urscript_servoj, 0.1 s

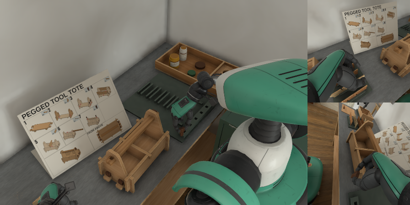R joints 15 64 -27 127 80 -63 -17, 346 -158 162, -11 5 -99, 49 87 -1, 8, tips 16 30 124, 18 61 125, 6 45 62, -10 42 56, -22 41 51. L joints 64 90 -80 104 122 -36 -8, 439 336 194, -9 -49 -86, -98 17 0, 20, tips 15 -22 124, 15 -71 125, 6 -44 74, -10 -40 66, -21 -39 60. Torso joints 358. Base. Camera -97 566 1131, 45 -55 -70, -77 -63 0
servoj([0.2682, 1.1115, -0.4626, 2.2133, 1.3964, -1.1075, -0.2982]) # right
rq_move(234) # right
set_thumb([0.016, 0.030, 0.124]) # right
set_index([0.018, 0.061, 0.125]) # right
set_middle([0.006, 0.045, 0.062]) # right
set_ring([-0.010, 0.042, 0.056]) # right
set_little([-0.022, 0.041, 0.051]) # right
servoj([1.1183, 1.5772, -1.3945, 1.8208, 2.1317, -0.6344, -0.1361]) # left
rq_move(201) # left
set_thumb([0.015, -0.022, 0.124]) # left
set_index([0.015, -0.071, 0.125]) # left
set_middle([0.006, -0.044, 0.074]) # left
set_ring([-0.010, -0.040, 0.066]) # left
set_little([-0.021, -0.039, 0.060]) # left
set_torso([0.358])
set_base([0.000, 0.000, 0.0000])

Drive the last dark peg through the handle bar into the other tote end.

servoj([0.3856, 0.9639, -0.5643, 2.2817, 1.1568, -1.1953, 0.0312]) # right
rq_move(255) # right
set_thumb([0.019, 0.050, 0.117]) # right
set_index([0.019, 0.042, 0.117]) # right
set_ring([-0.011, 0.042, 0.057]) # right
set_little([-0.021, 0.041, 0.051]) # right
servoj([1.1182, 1.5763, -1.3946, 1.8188, 2.1335, -0.6347, -0.1378]) # left
rq_move(202) # left
set_thumb([0.016, -0.022, 0.124]) # left
set_middle([0.006, -0.043, 0.074]) # left
set_little([-0.021, -0.039, 0.059]) # left
